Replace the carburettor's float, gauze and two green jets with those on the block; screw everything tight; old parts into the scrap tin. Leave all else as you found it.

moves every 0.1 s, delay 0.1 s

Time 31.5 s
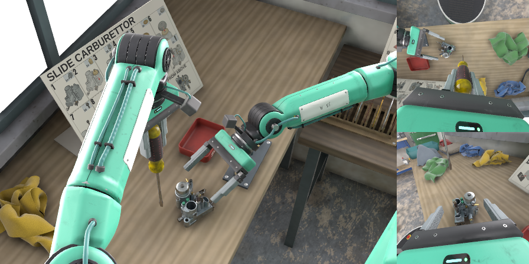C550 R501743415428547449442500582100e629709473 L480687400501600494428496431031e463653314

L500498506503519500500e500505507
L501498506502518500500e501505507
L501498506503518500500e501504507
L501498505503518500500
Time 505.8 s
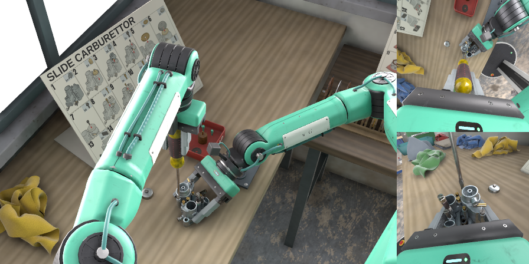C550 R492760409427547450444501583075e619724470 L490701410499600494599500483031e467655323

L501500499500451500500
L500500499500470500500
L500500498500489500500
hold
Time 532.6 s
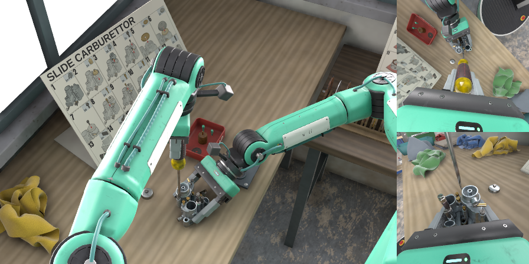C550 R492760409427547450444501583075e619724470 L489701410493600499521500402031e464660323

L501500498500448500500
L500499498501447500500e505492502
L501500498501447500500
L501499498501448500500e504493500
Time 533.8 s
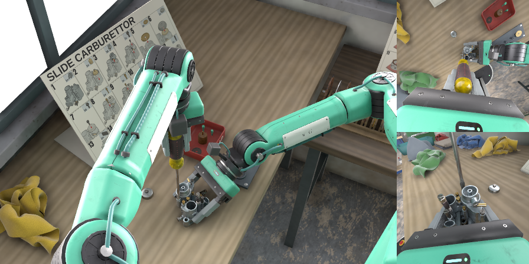C550 R492760409427547450444501583075e619724470 L490702410502600495596499529031e467653322

L498500496
L499501498
L501501499
hold
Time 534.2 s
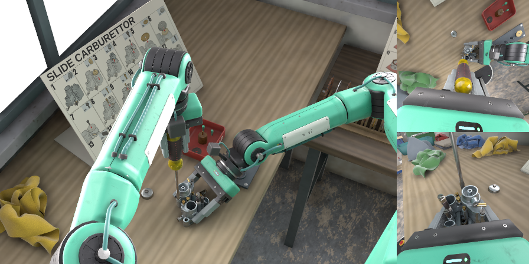C550 R492760409427547450444501583075e619724470 L490702409502600494596499529031e467653322

L501500499
hold
hold
L500500499500519500500e501502503
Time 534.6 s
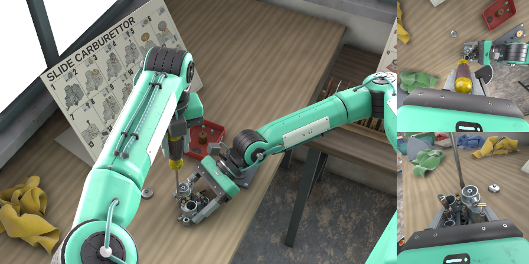C550 R492760409427547450444501583075e619724470 L490702409502600494596500529031e467653322

L500500499500538500500
L500500499500545500500
L500500499500546500500e497510504
L500500499500546500500
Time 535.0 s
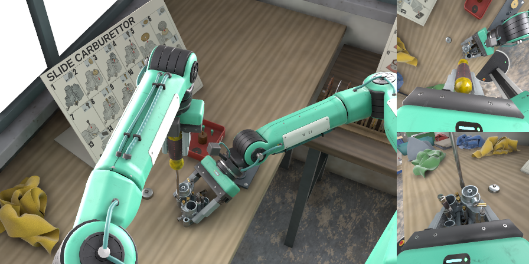C550 R492760409427547450444501583075e619724470 L489702410497600494595501469031e466656323

L500500499500546500500
L500500499500546499500e496509501
L500500499500543499500
L501500498500532499500
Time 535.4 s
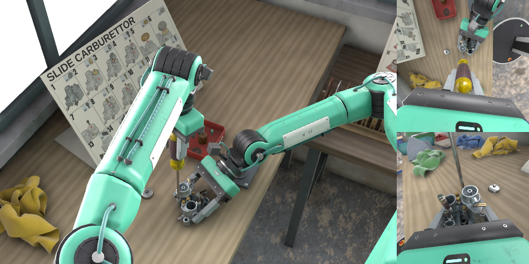C550 R492760409427547450444501583075e619724470 L489702410493600497555501416031e465659323

L501500498500521499500
L501500499499515499500
L501500499499513499500
L501500498500513499500e499502501
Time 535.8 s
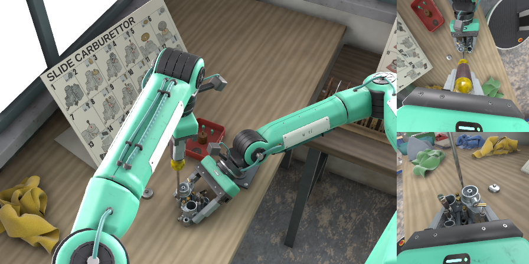C550 R492760409427546450444501583075e619724470 L489702410492600498531501405031e464661323

L501500498500514499500
L501500498499514499500
L501500499499514499500
L501500498499513499500
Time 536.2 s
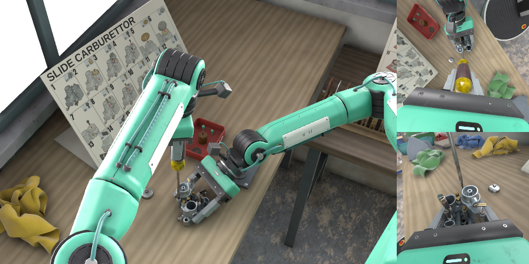C550 R492760409427547450444501583075e619724470 L489702410492600500510501400031e463661323

L501500498499513499500
L501500498499514499500
L501500498499514499500
L501500498499513499500e499503500
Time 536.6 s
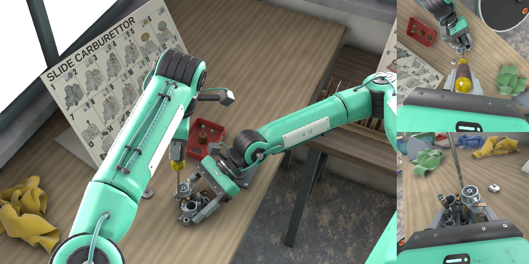C550 R492760409427547450444501583075e619724470 L489702410492600502489501401031e463663323

L501500498499513498500
L501500498499514498500
L501500498499514499500
L501500498499514499500
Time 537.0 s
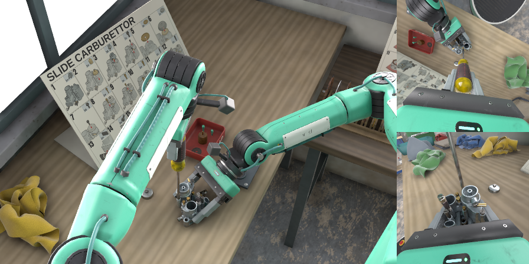C550 R492760409427547451444501583075e619724470 L489702410492600503470501405031e462664322

L501500498499514499500
L501500498499514499500
L501500498499513499500e500502502
L500500498499510498500
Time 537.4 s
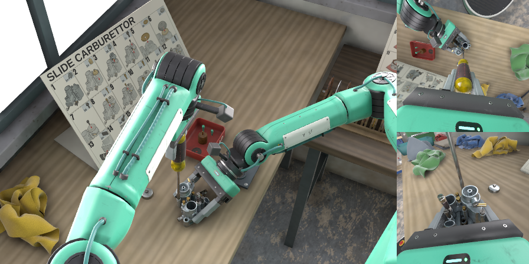C550 R492760409426547451445501583075e619724470 L489702410492600505452500413031e461665322

L500500498499507498500
L501500498499506499500
L502500498499506499500
L501500498499506499500
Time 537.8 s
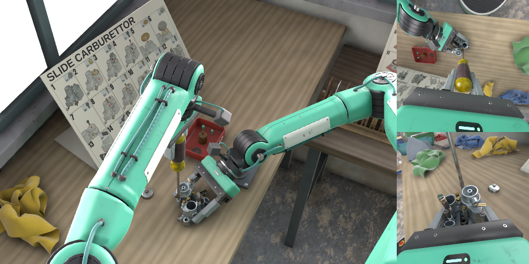C550 R492760409426547451445501584075e619724470 L489702410493600505445501417031e461665322

R500499498500499500500 L500499498500499500500
hold
hold
hold
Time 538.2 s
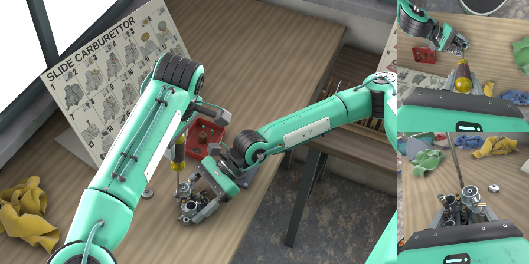C550 R492760409426547451445501583075e619724470 L489702410493600505446501416031e461666322

hold
L499499500499497500500
L498499501499494499500
L499498500499493500500
L500498499500494500500
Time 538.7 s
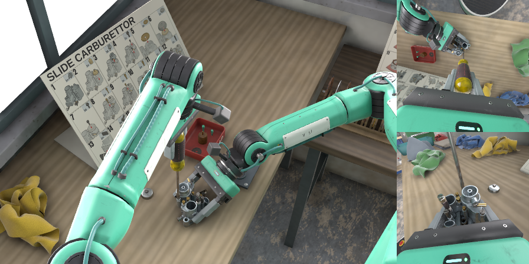C550 R492760409426547451445501583075e619724470 L489702411494600503450500413031e462665323

L500498499501496500500
hold
hold
hold
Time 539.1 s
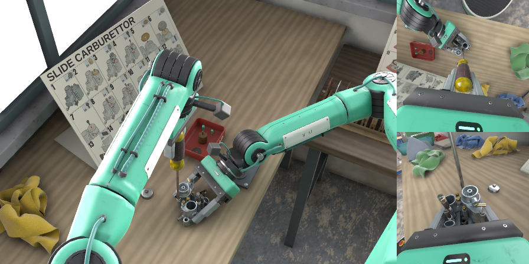C550 R492760409426547451445501583075e619724470 L489702411494600503455500411031e462665323

L501493498
L502488497501496500500
L506491493501480500500e504489500
L510496490500463500500
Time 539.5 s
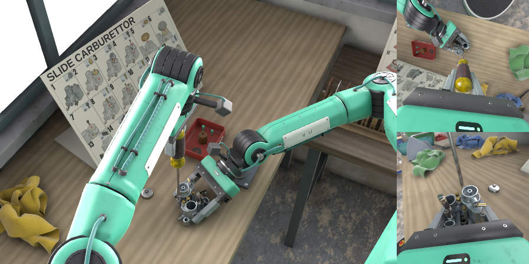C550 R492760409426547451445501583075e619724470 L490699410493600503466501406031e463663322

L508499491500455500500
L503500495500454500500e505492502
L501501497500453500500e506491503
L501501498500453500500
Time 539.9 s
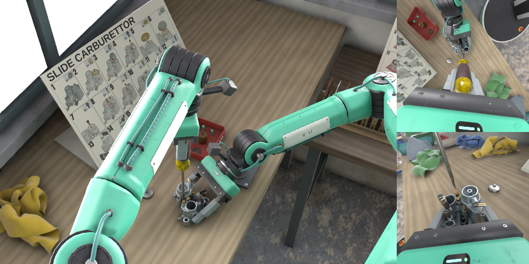C550 R492760409426547451445501583075e619724470 L492700408493600498534500406031e464658322

L501500498500454500500e504494502
L500500498500454500500
L501500498501453500500e504493500
L501501498501453500500
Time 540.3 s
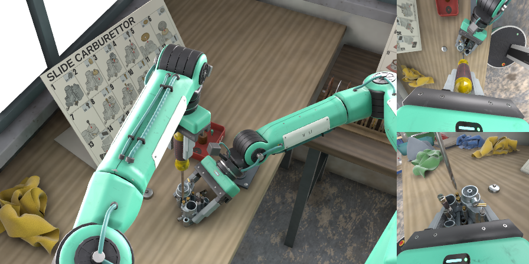C550 R492760409427547451445501583075e619724470 L492701408496600494587500450031e466655322

L501500498500453500500e504493499
L501500498500453500500
L501499498501454500500e503492498
L501500498501454500500
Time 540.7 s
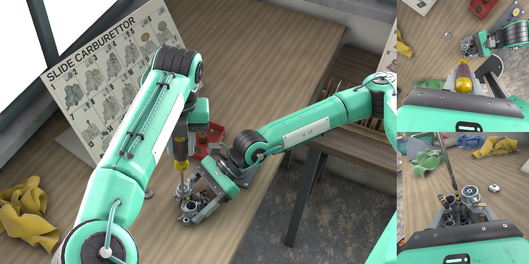C550 R492760409427547451445501583075e619724470 L493701408501600494598500518031e468651321

L501500499500453500500e504491497
L501500499500453500500
L501499499501453500500e504490496
L500499499501453500500
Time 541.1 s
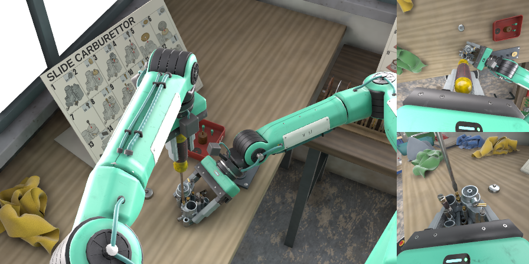C550 R492760409426547451445501583075e619724470 L493702408505600496563500578031e469647319

L500499499501454500500e505488495
L501500499500454500500
L501499499500453500500e508486496
L500499499501453500500
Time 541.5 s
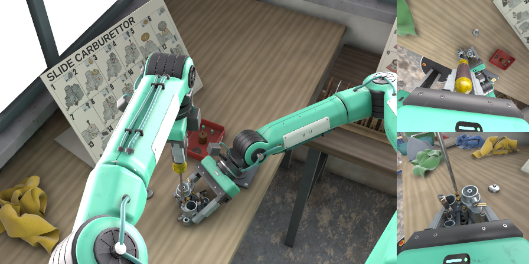C550 R492760409426547451445501583075e619724470 L493702408507600500498500600031e472641316

L500499499501453500500e510485496
L500499499500457500500
L500498499500473500500
hold
